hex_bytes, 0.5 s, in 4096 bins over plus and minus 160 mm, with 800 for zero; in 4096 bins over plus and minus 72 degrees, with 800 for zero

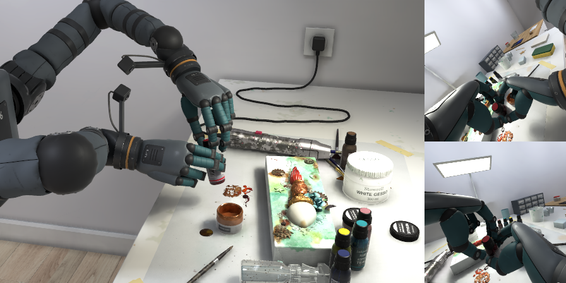R 8 460 846, 78 47 41, 59 -35 -72, 20, tips 16 26 125, 22 60 125, 7 61 125, -10 43 56, -22 41 51. L 0 428 859, 21 94 -25, -53 33 78, 31, tips 15 -24 124, 24 -68 125, 5 -72 126, -10 -40 66, -21 -39 60. Camera 548, 1 44 90, 100 -1 0

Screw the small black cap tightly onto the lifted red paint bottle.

7FF8027FE800800800F1980080080080080080080080080080080080080080080080480C8017F9803517ACC8008008008027FF80C80880E7F9800800800800800800
